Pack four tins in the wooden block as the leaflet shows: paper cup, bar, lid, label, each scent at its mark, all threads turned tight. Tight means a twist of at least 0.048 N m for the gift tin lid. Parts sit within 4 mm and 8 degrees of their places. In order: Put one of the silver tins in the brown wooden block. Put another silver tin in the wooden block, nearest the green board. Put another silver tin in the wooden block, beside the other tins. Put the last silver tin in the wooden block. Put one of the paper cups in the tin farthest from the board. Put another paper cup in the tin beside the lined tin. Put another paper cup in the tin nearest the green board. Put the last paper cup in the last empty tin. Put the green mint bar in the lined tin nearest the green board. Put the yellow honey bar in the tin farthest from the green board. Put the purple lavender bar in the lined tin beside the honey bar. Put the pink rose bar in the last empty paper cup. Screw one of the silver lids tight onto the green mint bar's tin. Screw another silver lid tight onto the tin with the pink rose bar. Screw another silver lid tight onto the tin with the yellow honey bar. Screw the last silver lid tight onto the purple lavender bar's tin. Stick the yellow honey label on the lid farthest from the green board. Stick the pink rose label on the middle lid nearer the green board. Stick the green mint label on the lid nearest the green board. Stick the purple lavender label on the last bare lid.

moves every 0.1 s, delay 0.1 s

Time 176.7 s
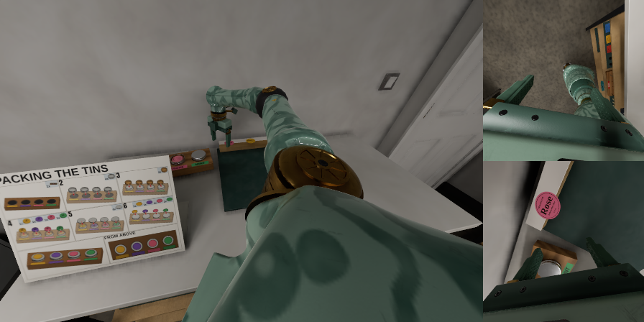C539 R476611421500600500583501444084e521543366 L399557184501600501534499594110e434506121 E430539

R568503512500466499500
R567504508500466500500
R568504504500465500500
R568505501501465499500
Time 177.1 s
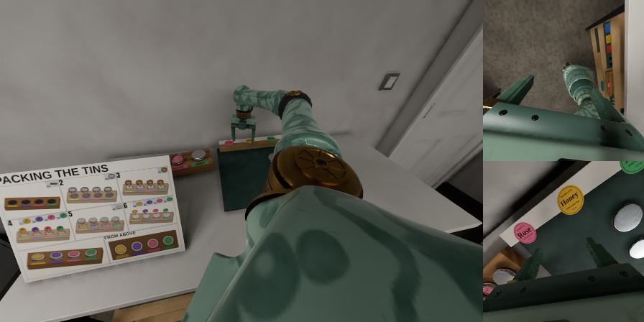C539 R503612427500600500600500490084e537545364 L399557184501600501534499594110e434506121 E430539

R567506498501466499500
R567507494500465499500e535508483
R567508491500465499500e534511481
R566509488500465500500e533511480
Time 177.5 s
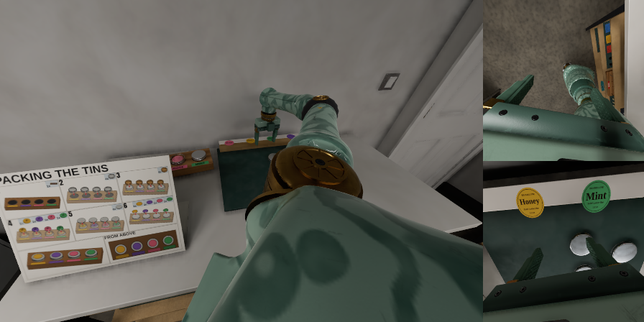C539 R531614426500600500592500540084e553547358 L399557184501600501534499594110e434506121 E430539

R565509486500465500500e530511479
R565510485500466499500e526513479
R562510486500467499500
R552508488500472499500
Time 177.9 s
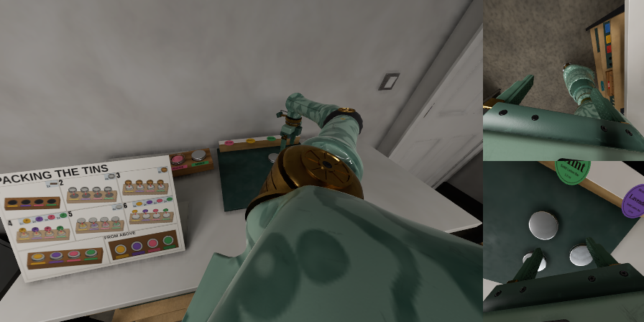C539 R558618421500600500562500579084e565553350 L399557184501600501534499594110e434506121 E430539

R540505491500479500500
R521502495501489500500
R507501498
R500500500500499499500
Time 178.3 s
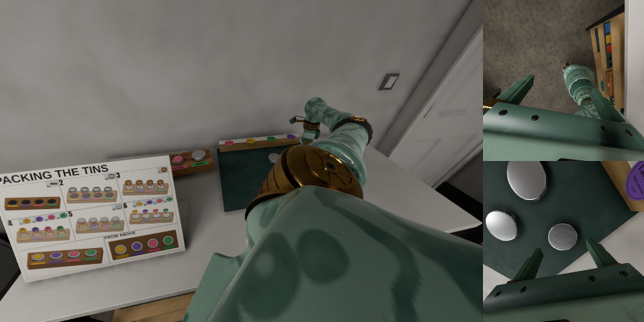C539 R575621417499600500535500594084e569556346 L399557184501600501534499594110e434506121 E430539

hold
hold
hold
hold
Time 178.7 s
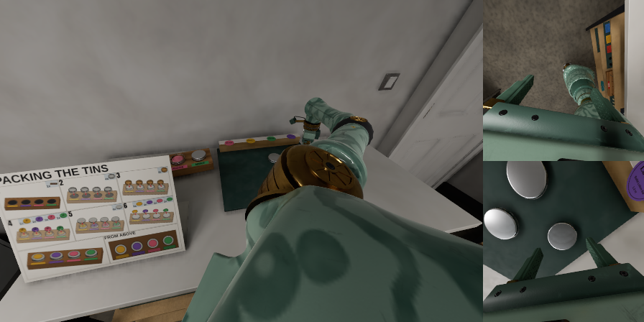C539 R575621417500600500534500594084e570556346 L399557184501600501534499594110e434506121 E430539

R499512499
R498524499
R499528500
R499523500
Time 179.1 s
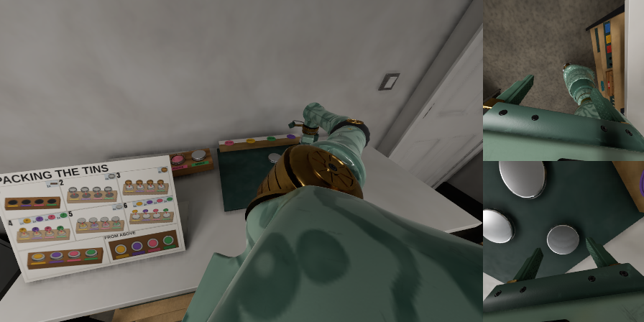C539 R575627417500600500534500594084e569558346 L399558184501600501534499594110e434506121 E430539

R500516500
R500509500
R500504500
hold
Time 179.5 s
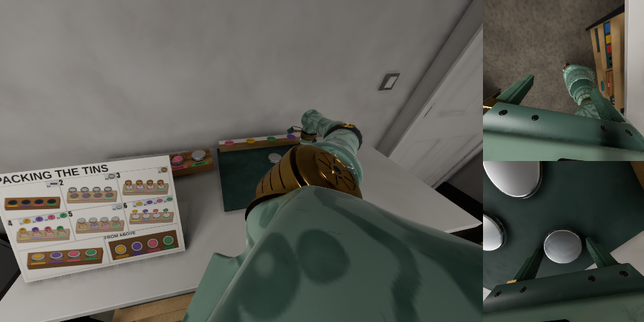C539 R574634417500600500534500594084e566561347 L399557184501600501534499594110e434506121 E430539

hold
R500499500500500500460
R500499500500500500460
R500499500500500500460
